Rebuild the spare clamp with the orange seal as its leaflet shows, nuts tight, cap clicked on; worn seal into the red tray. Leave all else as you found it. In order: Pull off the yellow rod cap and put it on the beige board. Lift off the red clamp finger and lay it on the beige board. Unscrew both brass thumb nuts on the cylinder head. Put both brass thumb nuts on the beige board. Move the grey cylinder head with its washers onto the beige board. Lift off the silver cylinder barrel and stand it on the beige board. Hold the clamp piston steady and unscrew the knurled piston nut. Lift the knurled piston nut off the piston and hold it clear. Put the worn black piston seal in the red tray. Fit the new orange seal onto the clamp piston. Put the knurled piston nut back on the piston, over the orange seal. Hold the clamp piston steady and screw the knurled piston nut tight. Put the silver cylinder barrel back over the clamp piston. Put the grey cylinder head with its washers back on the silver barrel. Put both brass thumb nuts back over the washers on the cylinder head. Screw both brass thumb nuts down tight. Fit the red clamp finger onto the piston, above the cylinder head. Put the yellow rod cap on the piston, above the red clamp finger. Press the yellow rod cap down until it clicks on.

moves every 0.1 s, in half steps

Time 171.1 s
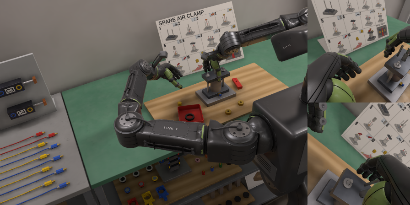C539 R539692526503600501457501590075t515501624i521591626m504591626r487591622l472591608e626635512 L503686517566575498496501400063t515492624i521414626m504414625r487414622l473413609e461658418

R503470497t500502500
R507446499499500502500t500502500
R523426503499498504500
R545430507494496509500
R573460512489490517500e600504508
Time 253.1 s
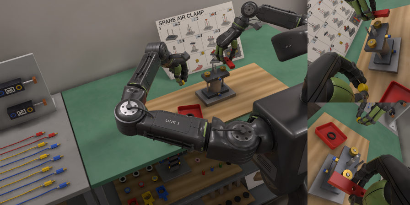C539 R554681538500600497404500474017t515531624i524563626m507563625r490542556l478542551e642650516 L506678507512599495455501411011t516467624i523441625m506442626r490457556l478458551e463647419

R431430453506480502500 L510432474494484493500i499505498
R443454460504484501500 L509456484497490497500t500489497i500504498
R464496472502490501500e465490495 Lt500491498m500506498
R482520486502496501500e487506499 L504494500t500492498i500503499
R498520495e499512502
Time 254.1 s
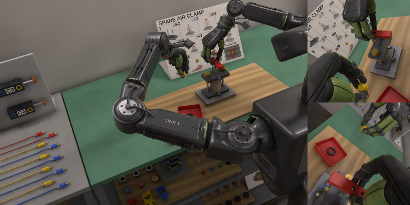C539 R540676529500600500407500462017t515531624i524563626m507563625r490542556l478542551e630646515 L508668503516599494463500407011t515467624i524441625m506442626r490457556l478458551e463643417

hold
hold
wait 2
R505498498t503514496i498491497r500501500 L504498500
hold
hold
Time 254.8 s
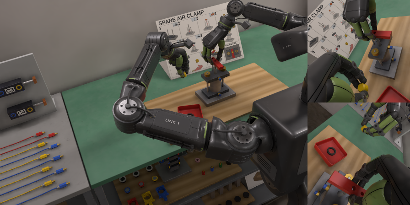C539 R541676530500600500407500462017t516530624i524563626m507563625r490543556l478542551e630646515 L508669504516599494463500407011t515467624i524441625m506442626r490457556l478458551e463643418

hold
R503498497498498499500
R503502497494496498500 L503496497
R503506499494496498500
R503508499496498499500
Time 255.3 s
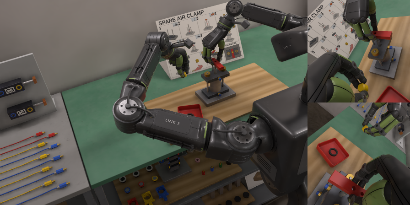C539 R541677529501600497408500460017t516530624i523563626m507563625r490543556l478542551e629647515 L508668504516599494463500407011t515467624i524441625m506442626r490457556l478458551e463643418

R503508499
R503508499t501514496
R504508500
R504508500
R503508499
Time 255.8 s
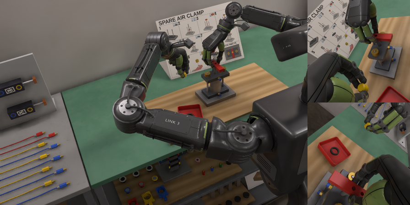C539 R541680529501600497408500460017t516530624i523563626m507563625r490543556l478542551e629648515 L508668504516599494463500407011t515467624i524441625m506442626r490457556l478458551e463643418

R503508499
R503510499
R503508497t500508498i500495499m499497499
R503504497t500501500i500499500m500499500
Rt500498500i500502500m500502500
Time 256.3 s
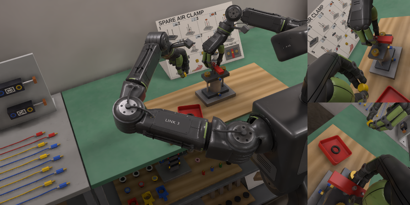C539 R541683529501600497408500460018t516530625i524563626m506563625r490543556l478542551e629650516 L508668504516599494463500407011t515467624i524441625m506442626r490457556l478458551e463643418

R503498499t500496500i499504500m501504500
Rt500492500i500510500m500509500r500499502l500499501
Ri500508500l501498503
Rr500498506l501497504
Rr500499504l500499505
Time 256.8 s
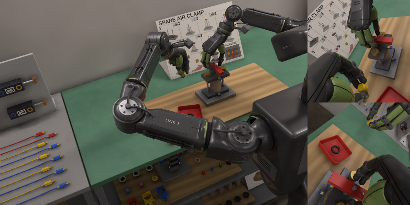C539 R541683529501600497408500460036t516521625i524572626m507572625r490541559l479540554e629650516 L508668504516599494463500407011t515467624i524441625m506442626r490457556l478458551e463643418

R503496499 L506498500
R503476497r500500502l500500503 L523496513502510501500
R507452499500502500500r500500502 L544496529505520504500
R527442502498512499500r500500502l501500502 L568494545508530507500e529486568
R552450506496526500500r500500502e556472501 L582494555511538511500e539484579
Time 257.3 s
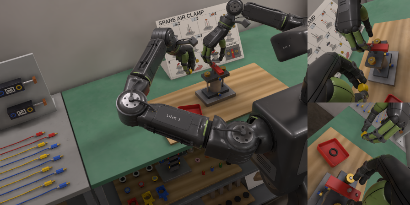C539 R543675530502600496407500464037t516521625i524573626m507572625r490541564l479539559e630646515 L516668510512599495450502413011t515467624i524441625m506442626r490457556l478458551e467641426

R579466508493538501500r500500502e592482501 L588492559511542511500t501490497m500507496e549488587
R595486510491548501500e612496496 L591492558511542511500t501489496i499503499
R601496511491552501500t499501500r500499501e615502488 L589496558511542511500t501487496i499504499m499508496
R599498510491550501500e610502480 L582502555511542511500m499508496
R598498509491550501500e602502472 L558518538510530508500
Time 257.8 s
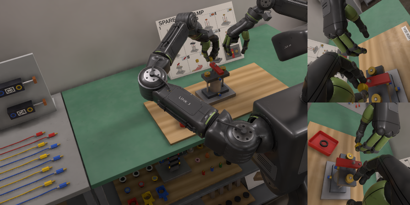C539 R567671533498599489400498506036t515521625i524573626m507572625r490540566l479539559e660644513 L539667526501600502420502440010t516466624i524441625m506442625r490457556l478458551e483639450

R593496510491550501500e593502467 L531532519506514502500i499505498
R578496505492542499500 L509530504t500490497i499504499m500507497
R555496503494530500500 L501518498t499492498i499503499m500506498
R528498500496516499500 L497508497
hold
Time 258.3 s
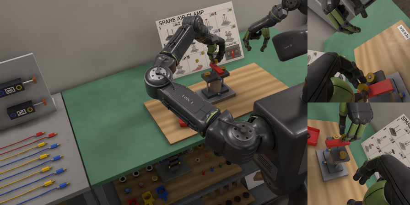C539 R585670535493598484408499539036t515522625i524573626m507572625r490540566l479539559e678645505 L544674529500600504416502445011t516467624i524441625m506442626r490457556l478458551e485642453

hold
hold
hold
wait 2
L497498497
R495496496 L495498496
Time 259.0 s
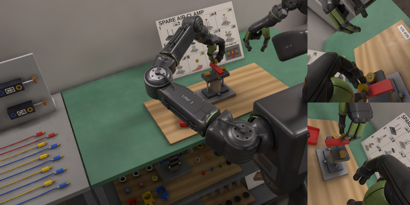C539 R585670535493598484408500539036t515522625i524573626m507572625r490540566l479539559e678645506 L543674529500600504416502445011t516467624i524441625m506442626r490457556l478458551e485643453

L495498496
hold
hold
L500502496
L500508494499500497500
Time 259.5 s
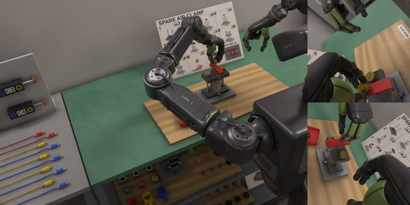C539 R585670535493598484408500539036t515522625i524573626m507572625r490540566l479539559e677645506 L543674529500600504416502445011t516467624i524441625m506442626r490457556l478458551e484643453

L500510494
L500506496
L499504497
L499504497t499493498i500502500m500504498
L499504497t500498499i500501500m500501499
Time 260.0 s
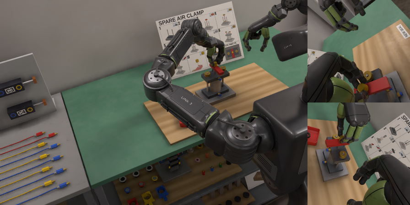C539 R585670535493598484408500539036t515522625i524573626m507572625r490540566l479539559e677645506 L543676529501600503416503445011t516467624i524441625m506442626r490457556l478458551e484644453

Lt500501500i500499500m500499500
Lt500503500i500497500m500497500
Lt500505500i500495500m500495500
Lt500508500i500492500m500490500r500502503l501502502
Lt500505500m500492500r500503504l500501503
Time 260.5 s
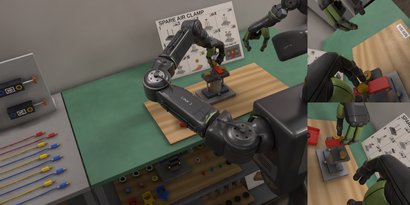C539 R585670535493598484408500539036t515522625i524573626m507572625r490540566l479539559e678645506 L543677529501600503416503445022t515473624i524436625m506436626r490458557l478458551e484645453

Lt500502500m500496500r500502507l501502506
L499494497l500501503
L493476495498502499500r500500504l501502503
L487462495497502501500r500500502l500501503
L477474493497500503500r500500502
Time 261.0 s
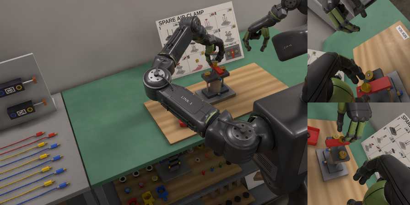C539 R585670535493598484408500539036t515522625i524573626m507572625r490540566l479539559e678645506 L542673528501600502416502446028t515475624i524432625m506432626r490460564l479461558e484643453

L473496493495498502500
L479510494r500500501
L493514497
L499512497
L501510496
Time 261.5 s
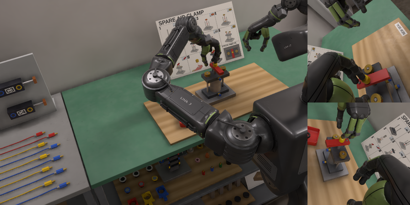C539 R585670535493598484408500539036t515522625i524573626m507572625r490540566l479539559e677645506 L538674528500600500416500445028t515475624i524433625m506432626r490460566l478461559e483644452

L500516496
L497518497
L497518497i500498501
hold
Li500497501
Li501496502
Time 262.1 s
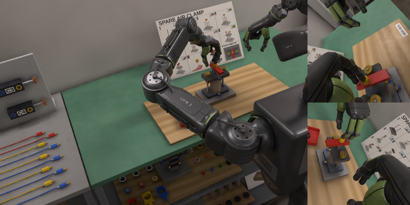C539 R585670535493598484408500539036t515522625i524573626m507572625r490540566l479539559e677645506 L538675528501600501417502445027t515475624i523434624m506432626r490460566l478461559e483645452

L497512497t500506500i501489502m501494500
L497494497i501487502e506488502
L495476496i501486501e506480500
L489460489498494499500e497478490
R501498496 L476458475497486497500i500502499
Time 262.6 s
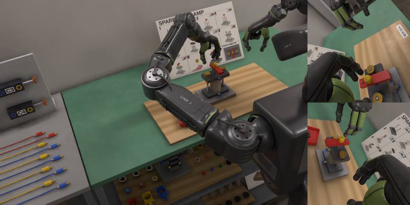C539 R585670535493598484408500539036t515522625i524573626m507572625r490540566l479539559e677644506 L536669527501600499418500442043t515481624i524420626m507426626r490460566l478461559e483641451

L451474456496474494500i499505499
L433490443494462493500
L424500437493458491500i500502500
L424502437491458490500i500501500e448504414
L427502440491458490500e456502416
